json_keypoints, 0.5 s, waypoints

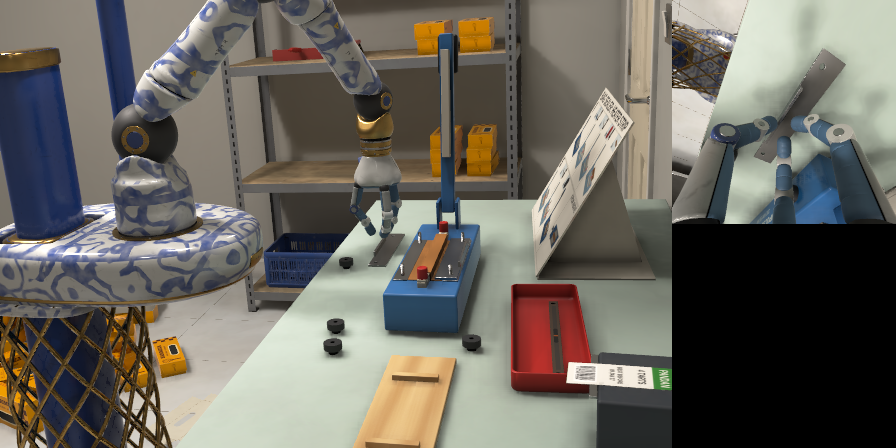R 412 234 915, 0 0 -100, 100 1 0, 19, tips 0 -18 147, 15 9 147, -15 9 146. Base. Camera 764 -1236 1367, -28 92 -28, 96 27 -7
{"arm": {"points": [412.7, 234.1, 1034.6, 392.9, 233.4, 914.7, 432.0, 233.8, 914.6], "thumb": [0.0, -17.6, 146.6], "index": [15.4, 9.0, 146.5], "middle": [-14.8, 8.7, 146.2]}, "base": [0.0, 0.0, 0.000]}

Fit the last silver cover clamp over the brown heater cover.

{"arm": {"points": [411.5, 231.9, 1009.5, 392.1, 231.7, 889.5, 431.3, 232.0, 889.5], "thumb": [0.0, -18.3, 146.6], "index": [15.4, 9.1, 146.5], "middle": [-14.6, 8.7, 146.2]}, "base": [0.0, 0.2, 0.000]}
